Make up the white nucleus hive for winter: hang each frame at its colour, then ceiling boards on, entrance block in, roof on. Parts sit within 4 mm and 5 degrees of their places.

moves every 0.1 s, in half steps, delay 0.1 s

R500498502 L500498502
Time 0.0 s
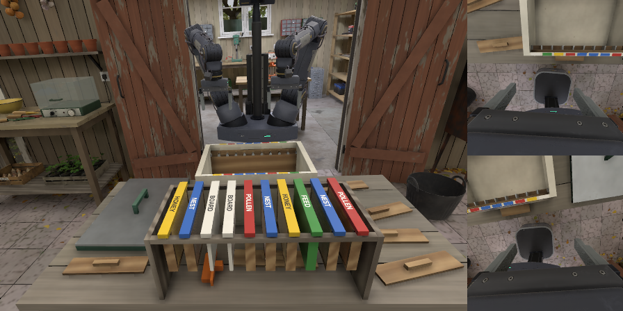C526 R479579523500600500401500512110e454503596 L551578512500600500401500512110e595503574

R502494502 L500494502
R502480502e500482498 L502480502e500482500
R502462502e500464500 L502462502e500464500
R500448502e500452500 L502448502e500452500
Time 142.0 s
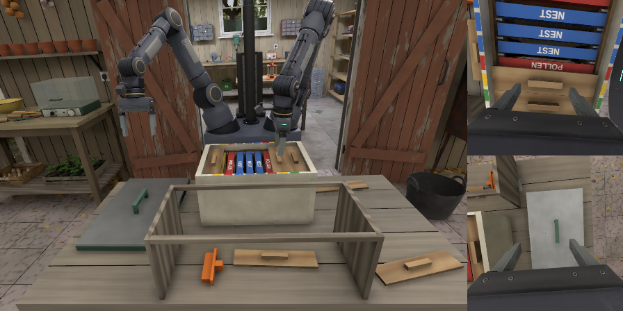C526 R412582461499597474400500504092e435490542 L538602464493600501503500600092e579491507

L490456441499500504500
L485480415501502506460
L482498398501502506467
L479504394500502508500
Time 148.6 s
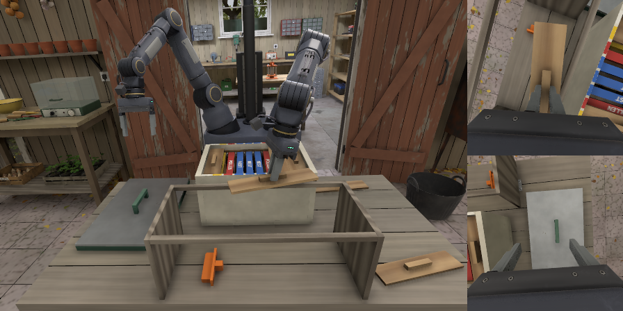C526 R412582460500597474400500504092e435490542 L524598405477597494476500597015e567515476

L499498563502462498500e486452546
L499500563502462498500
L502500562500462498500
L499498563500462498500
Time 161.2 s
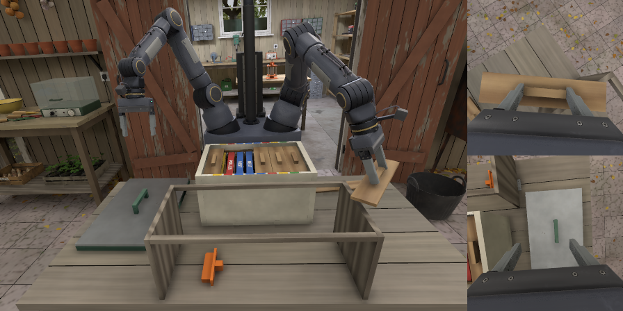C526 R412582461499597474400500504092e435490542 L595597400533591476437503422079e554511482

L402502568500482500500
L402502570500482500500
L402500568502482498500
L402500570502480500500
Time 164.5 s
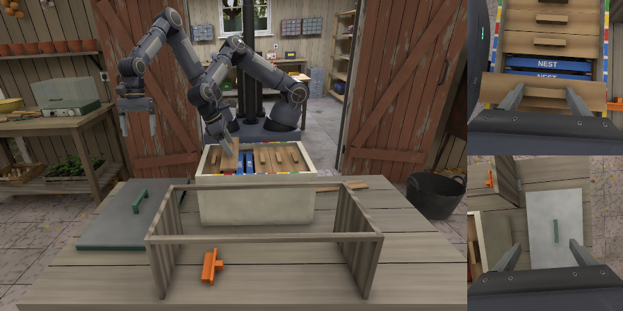C526 R412582461499597474400500504092e435490542 L494604467541591504496506400079e500520531

L501524496
L500522498496500501500
L500522500494500501500
L499522504492500500500
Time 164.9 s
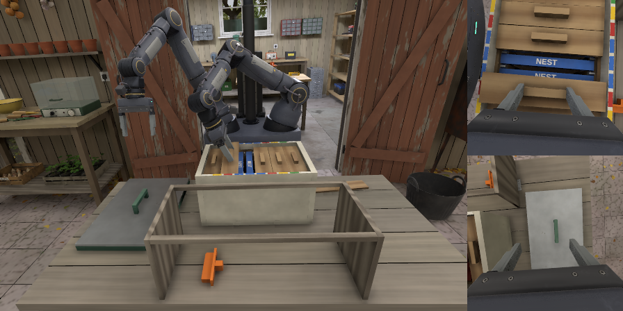C526 R412582461499597474400500504092e435490542 L494608466541591504497506400079e498522529

L497518504494500501500
L497514504494500501500
hold
hold
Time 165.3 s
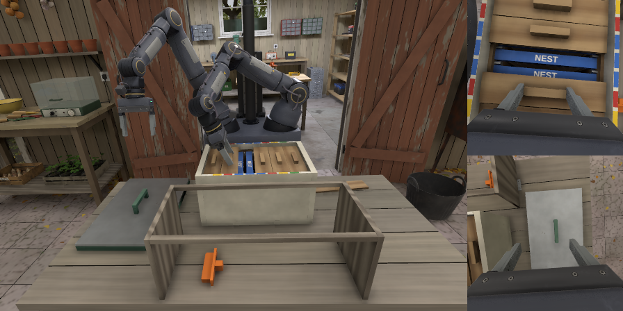C526 R412582461499597474400500504092e435490542 L493613466541591499497500400079e497524531

L502498502
hold
hold
hold
L502498502500500500513
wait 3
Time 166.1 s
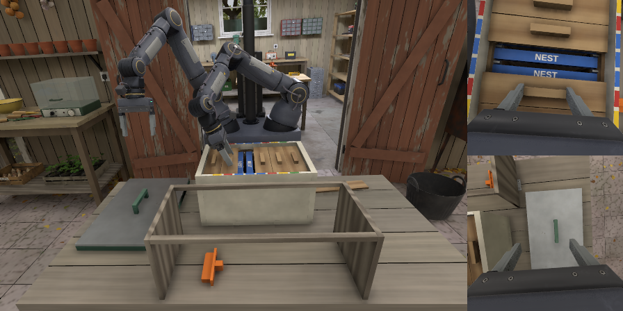C526 R412582461499597474400500504092e435490542 L493614466541591499497500400079e497525532

hold
hold
L502494500
L502484502
L502464502
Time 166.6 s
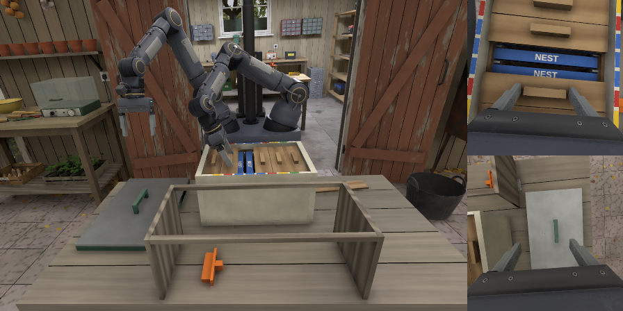C526 R412582461499597474400500504092e435490542 L493613466541591499497500400092e497524532

L502442502
L502426500
L504420501e518472512
L504432501
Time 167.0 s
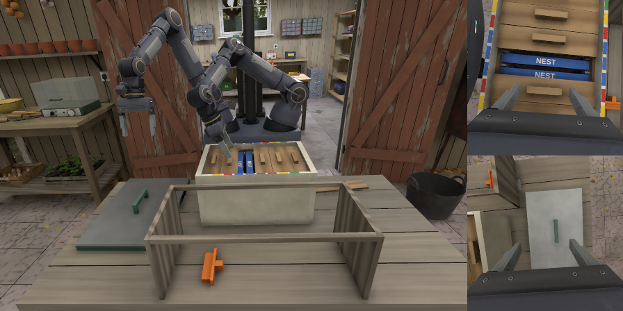C526 R412582461499597474400500504092e435490542 L493603466540591499497500400092e500520533

L502452502
L502474502
L502488502
hold
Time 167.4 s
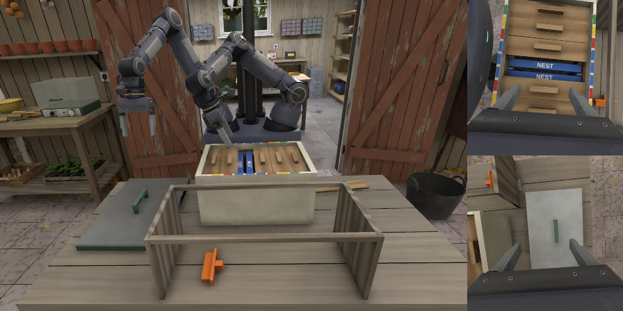C526 R412582461499597474400500504092e435490542 L493593466540591499497500400092e502516535

hold
B499501501
B493505508
B482513521
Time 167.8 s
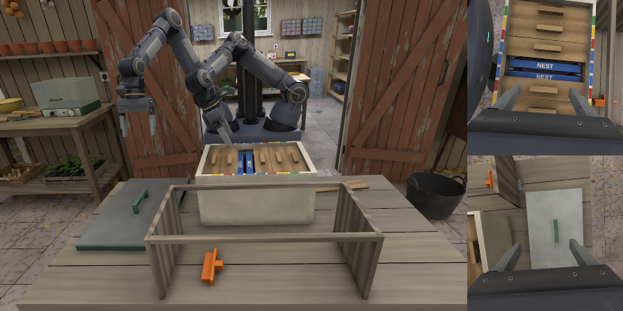C526 R412582461499597474400500503092e435490542 L493592466541591499497500400092e502516535

B469523536
B459530548
B453534554
B452534556
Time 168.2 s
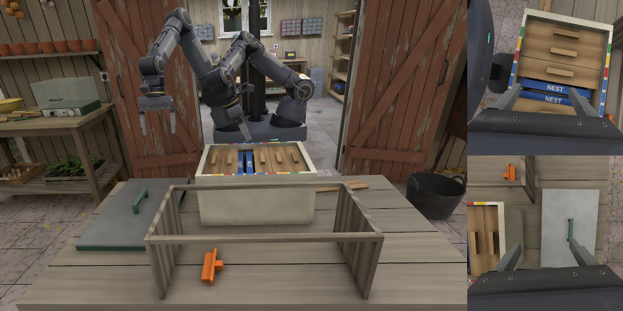C526 R434582463502597474400500492092e446490546 L514592478540591503508500400092e513515545

B455531552
B463526544
B476518529
B488509515
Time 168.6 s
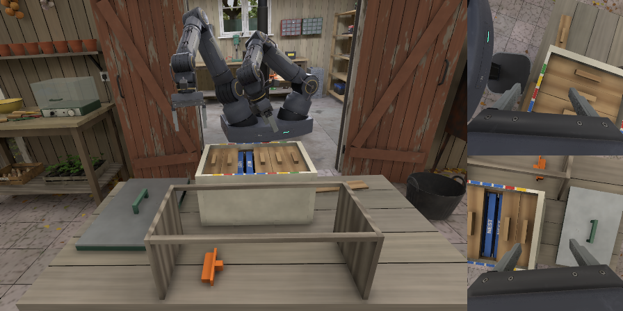C526 R460582470505597475402499479092e461490553 L537592495540591509522500402092e528516561

hold
hold
hold
hold
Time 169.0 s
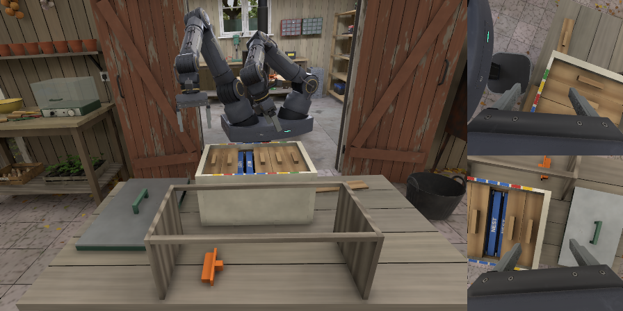C526 R462583469506597475403500477092e463490554 L539592496540591509523500403092e530516564

hold
hold
hold
R502498502 L512502500500500502460
L527506499499502504460
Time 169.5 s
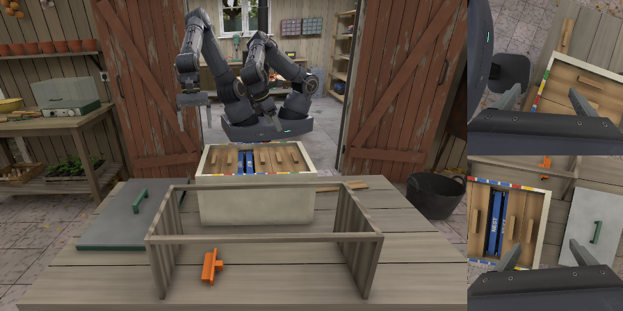C526 R462582470505597475403500477092e464490554 L539592496540591509523500403092e530516564

R504496503 L552512494498504508460
L575518493498506512500
L592524490497506514500
L600526488497506516461
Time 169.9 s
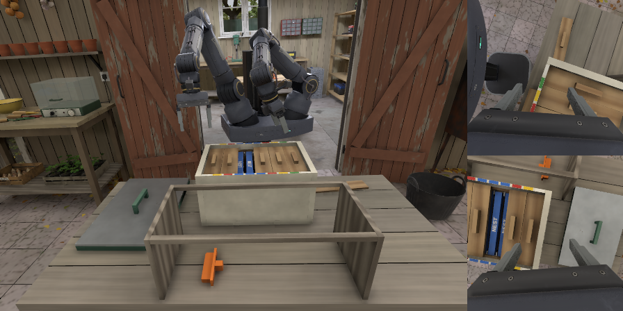C526 R463582470506597475403500477092e464490554 L546594495536593508521500402086e534512563

L605528487497508516500
L605530487497508516500
L600534488497508514500
L600540488497508516500
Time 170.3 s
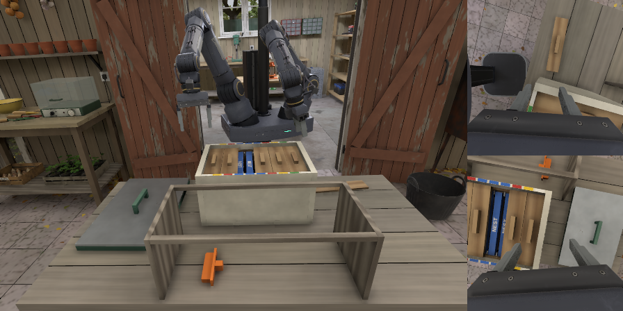C526 R463582470506597475403500477092e464490554 L567600492526596505517501401052e546505557

L594550489497506514500
L588560489497506514500
L579572492498506512500
L569580494498506512500e561526431
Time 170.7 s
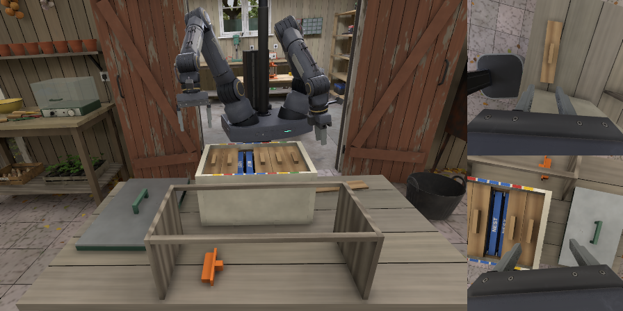C526 R463582470506597475403500477092e464490554 L589611489515599502511500401040e560503545

L554590495498504510500
L540596496499502506500
L525596497499502504500
L515588499
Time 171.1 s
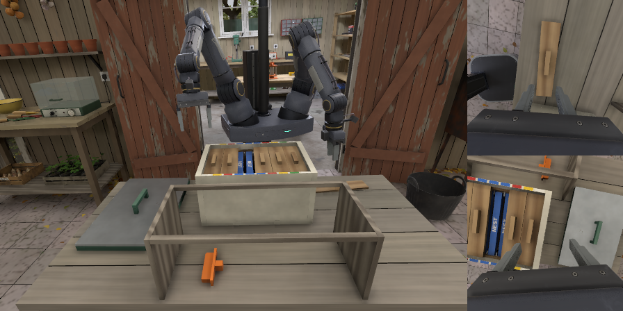C526 R463582470506597475403500477092e464490554 L600630487508600501508500400040e572510530

L506562501
L502538502
L500516502
hold
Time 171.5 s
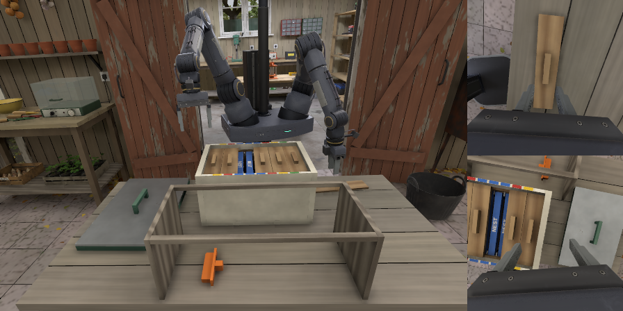C526 R463582470506597475403500477092e464490554 L602644487507600501507500400040e575519522

L502500502500500502500
hold
hold
hold
